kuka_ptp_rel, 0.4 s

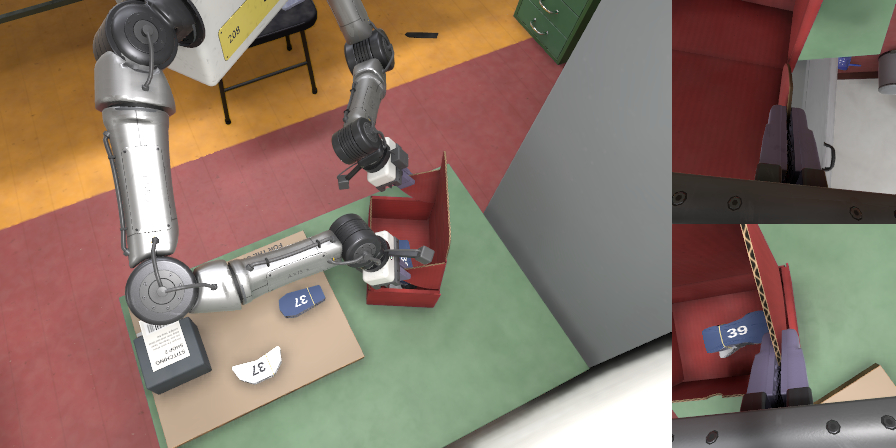R joints 47 51 -73 107 40 -52 36, 531 -225 181, 50 24 -83, 44 -90 1, 2. L joints 29 3 -65 101 -13 -108 83, 450 -23 188, 59 27 -76, -42 91 0, 2. Torso joints 543. Base. Camera 591 -613 1108, -22 41 -89, 88 47 0

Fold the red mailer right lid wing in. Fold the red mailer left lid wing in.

R: PTP_REL {A1 -12.40, A2 0.85, A3 5.53, A4 1.84, A5 -22.81, A6 10.07, A7 15.06}
R: GRIP(0.0)
L: PTP_REL {A1 -1.35, A2 -2.13, A3 -7.47, A4 -6.23, A5 -13.52, A6 0.10, A7 8.27}
L: GRIP(0.0)
